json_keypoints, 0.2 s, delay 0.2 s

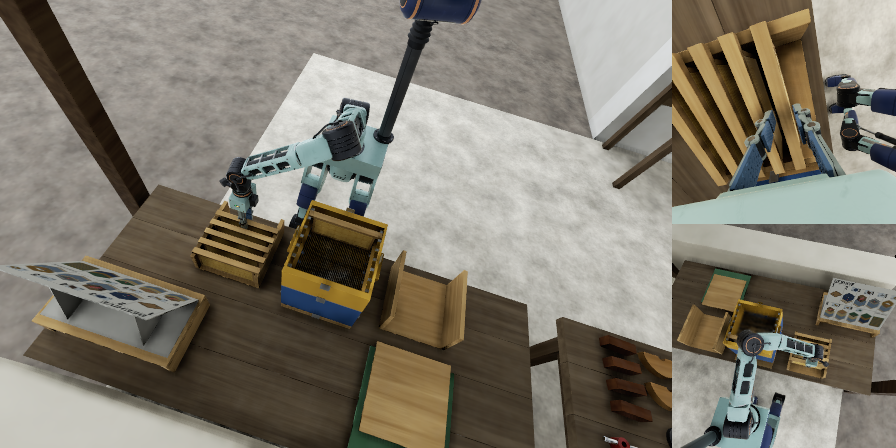R 422 -270 129, 0 0 -100, -100 0 0, 33. Base. Camera 1046 104 1228, -55 -3 -83, -28 95 15
{"arm": {"points": [422.9, -270.5, 248.5, 449.0, -270.3, 128.4, 395.7, -270.2, 128.6]}, "base": [0.0, 0.0, 0.000]}

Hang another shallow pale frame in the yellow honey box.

{"arm": {"points": [422.8, -270.6, 244.1, 449.2, -270.8, 124.1, 395.9, -270.7, 124.2]}, "base": [0.1, 0.0, 0.000]}
